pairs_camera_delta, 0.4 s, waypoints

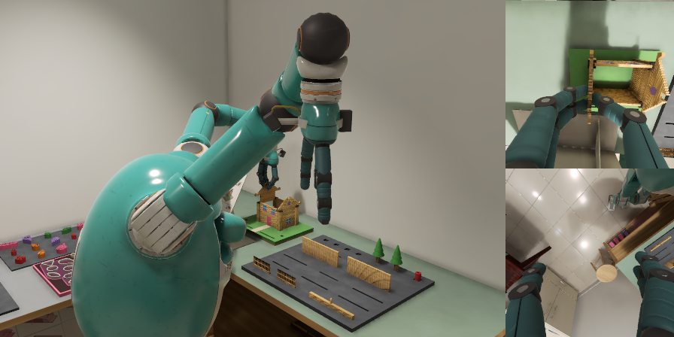R 100 42 793, 0 96 28, -1 -28 96, 126, tips 0 -75 146, 12 74 147, -12 74 147. L 60 64 2016, -3 95 32, 63 27 -73, 0, tips 0 9 145, 12 -8 146, -12 -8 146. Base. Camera 789, 0 -96 -28

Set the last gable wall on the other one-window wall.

L: position x=+0 y=+8 z=+2 rotation rx=+0.0 ry=-0.2 rz=-0.1 grip=-1 thumb thumb_x=+0 thumb_y=-10 thumb_z=-5 index index_x=+0 index_y=+8 index_z=-3 middle middle_x=+0 middle_y=+9 middle_z=-5 | base forward=+0 left=+0 turn_left=+0.0
